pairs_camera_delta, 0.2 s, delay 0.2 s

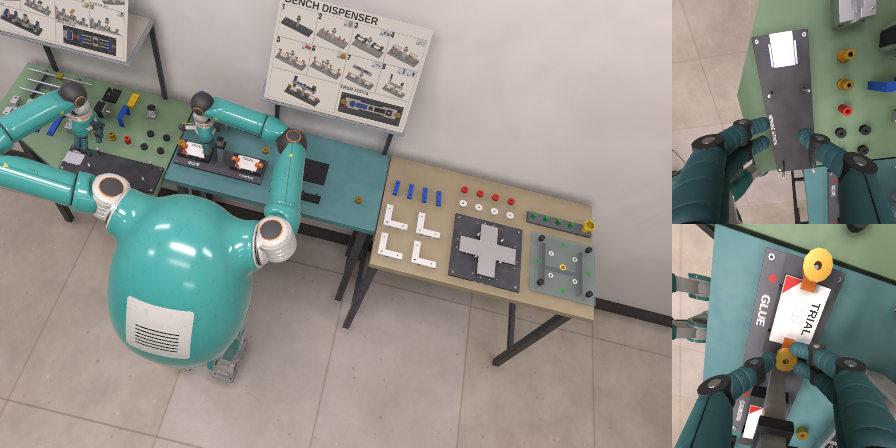R -436 -255 1911, -13 47 87, -12 -88 46, 15, tips 0 -16 145, 12 14 145, -12 16 146. L -757 -248 1758, -13 47 87, 39 -79 48, 30, tips 0 24 146, 12 -23 146, -12 -23 146. Base. Camera 2462, 13 -47 -87

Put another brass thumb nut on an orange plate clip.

R: position x=-1 y=-1 z=+2 rotation rx=-4.1 ry=+16.9 rz=+31.7 grip=-15 thumb thumb_x=+0 thumb_y=+11 thumb_z=-4 index index_x=+0 index_y=-6 index_z=-2 middle middle_x=+0 middle_y=-10 middle_z=-4 | L: position x=+0 y=+0 z=+0 grip=-1 thumb thumb_x=+0 thumb_y=+0 thumb_z=+0 index index_x=+0 index_y=+0 index_z=+0 middle middle_x=+0 middle_y=+0 middle_z=+0 | base forward=+0 left=+0 turn_left=+0.0
